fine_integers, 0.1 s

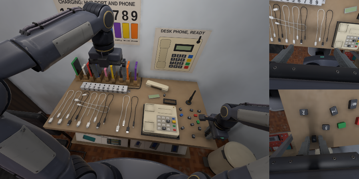R 335 -348 877, 0 0 -100, 100 -5 0, 23. L 417 156 1167, 0 0 -100, 0 -100 0, 110. Base. Camera 50 8 1511, 66 8 -75, 12 -99 0
33497,-34772,87714,-22715,-21679,-15,2276,41745,15612,116713,-31413,-1,28,11000,0,0,0

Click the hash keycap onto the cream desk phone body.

33503,-34766,87718,-22726,-21686,-32,0,41754,15596,116708,-31414,-1,11,11000,9,18,3
